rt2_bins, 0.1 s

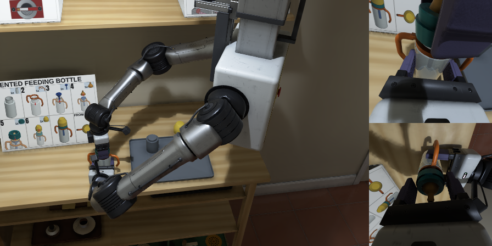R 510 90 136, 0 0 -100, -58 81 0, 68. L 509 92 59, 38 -91 -14, -92 -39 0, 59. Base. Camera -95 1052 1253, 21 -72 -66, -95 -32 5

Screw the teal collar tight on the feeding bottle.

0 128 128 128 128 128 128 180 128 128 128 128 128 128 121 128 128 128
